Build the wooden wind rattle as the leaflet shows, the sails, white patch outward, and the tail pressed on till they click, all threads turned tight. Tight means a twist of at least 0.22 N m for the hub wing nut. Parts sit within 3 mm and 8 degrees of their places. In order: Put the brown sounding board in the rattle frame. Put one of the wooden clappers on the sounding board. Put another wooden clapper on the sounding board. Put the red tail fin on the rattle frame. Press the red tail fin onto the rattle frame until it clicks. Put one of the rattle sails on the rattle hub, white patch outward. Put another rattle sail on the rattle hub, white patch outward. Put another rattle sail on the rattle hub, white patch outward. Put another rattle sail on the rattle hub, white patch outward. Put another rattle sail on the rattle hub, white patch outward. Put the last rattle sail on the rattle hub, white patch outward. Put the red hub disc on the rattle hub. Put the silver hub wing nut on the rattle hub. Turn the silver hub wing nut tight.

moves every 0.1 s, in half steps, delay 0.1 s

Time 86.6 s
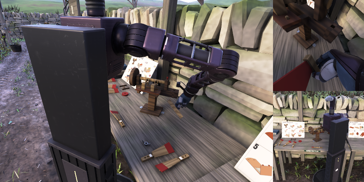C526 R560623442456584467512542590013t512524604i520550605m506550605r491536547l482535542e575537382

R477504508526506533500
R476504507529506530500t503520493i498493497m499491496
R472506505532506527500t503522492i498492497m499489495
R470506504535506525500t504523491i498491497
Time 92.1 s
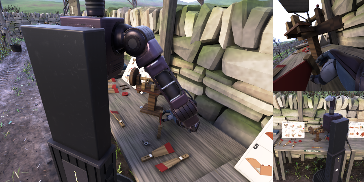C526 R541641448416548525516478596036t513515605i520564605m505564605r491534554l481534548e546581379

hold
hold
Rl500500501e493506501
hold
R509500497
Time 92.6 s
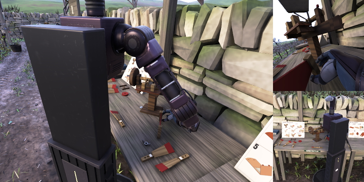C526 R541641448416548525516478596036t513515605i520564605m505564605r491533556l482533549e545581379

R528500495l500499501
R548488492
R558470491
R565450493497500497500
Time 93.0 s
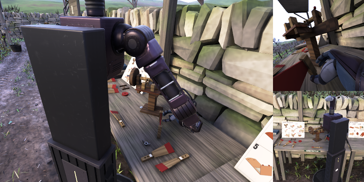C526 R548640447416548525516478596036t513515605i520564605m505564605r491533556l482533550e548580382

R569436500492500491500
R575444511485500484500
R583468523476500478500
R584488530471502473500
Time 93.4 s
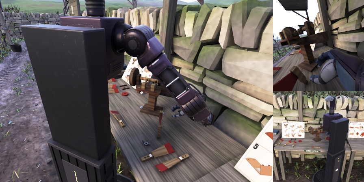C526 R562630447420556521515484598036t513515605i520564605m505564605r491533556l482532550e556572382

R576490532469504471500
R555478531469508471500
R529460530469512471500
R509456527471516473500
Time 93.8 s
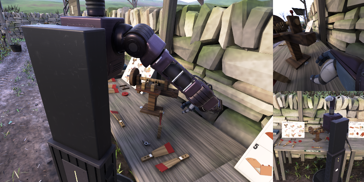C526 R575629453430571512516499599036t513515605i520564605m505564605r491533556l482532550e561566386

R504468524474520475500
R512492521476524478500
R525518517476528478500
R525536509481532480500
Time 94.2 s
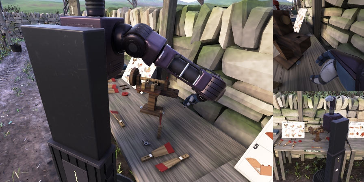C526 R579624457447584505531515594036t513515605i520564605m505564605r491533556l482532550e568556381

R517544497488536481500e504492499
R509540492496538487500e503494492
R509532494502540490500
R511524503504542496500
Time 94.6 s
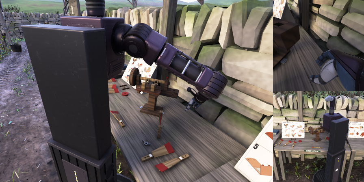C526 R583632457458590510554517582036t513515605i520564605m505564605r491533556l482532550e568555380

R518514513506544497500
R522506517507542499500
R522498515507542499500
R518490505508542500500
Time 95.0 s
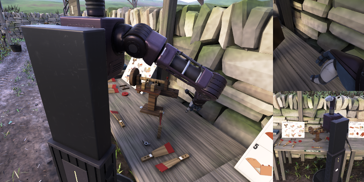C526 R587635460464590525575513564036t513515605i520564605m505564605r491533556l482532550e567558380

R513482496510542499500
R506474486510542499500
R502470479511542497500
R496468473514542497500
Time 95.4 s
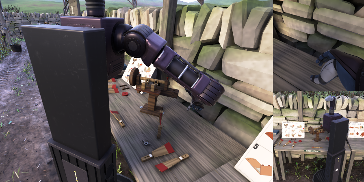C526 R590631460473588539591509541036t513515605i520564605m505564605r491533556l482532550e562562373

R489468472516540496500
R484470471518538496500
R476474473521538496500
R471478475523536495500
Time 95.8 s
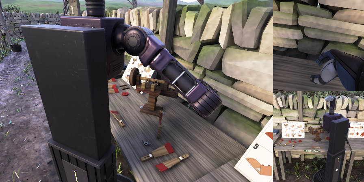C526 R589625454487583554598504517036t513515605i520564605m505564605r491533556l482532550e554568363

R465480478523536495500
R464482482524534496500
R462486484526532495500
R463490485523528495500
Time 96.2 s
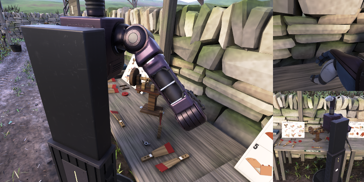C526 R583620450504573568600501494036t513515605i520564605m505564605r491533556l482532550e538578357

R466492485520526495500e422538494
R472492491517520497500e436528497
R479496495514514497500e450520501
R486498497509508497500
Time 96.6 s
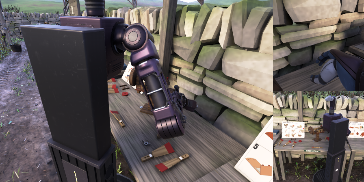C526 R578618448517564575597500478036t513515605i520564605m505564605r491533556l482532550e525584356

hold
hold
hold
hold
hold
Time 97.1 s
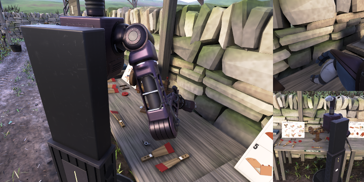C526 R577618447520562576597500475036t513515605i520564605m505564605r491533556l482532550e523585356

R499500504
hold
R499502504
hold
hold
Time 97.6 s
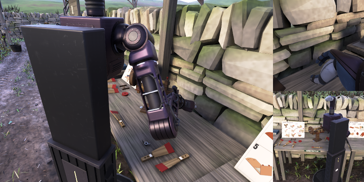C526 R577618448519562576597500475036t513515605i520564605m505564605r491533556l482532550e523585357

hold
B498503495
B491512482
B481525464
B473536448
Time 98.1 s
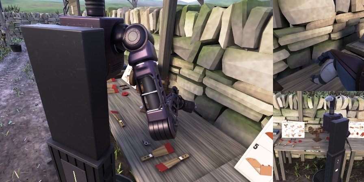C526 R576619443522562575596500472036t513515605i520564605m505564605r491533556l482532550e515585352

B469542439
B469543438
B472539444
B479530457
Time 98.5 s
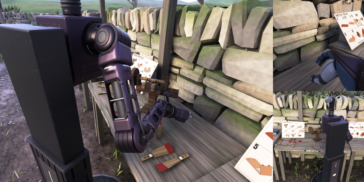C526 R560618417535561571590500456036t513515605i520564605m505564605r491533556l482532550e486585339

B488517475
hold
hold
hold
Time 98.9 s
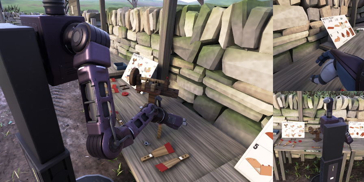C526 R554618409540561568587500450036t513515605i520564605m505564605r491533556l482532550e479585337

R497498500
hold
hold
hold
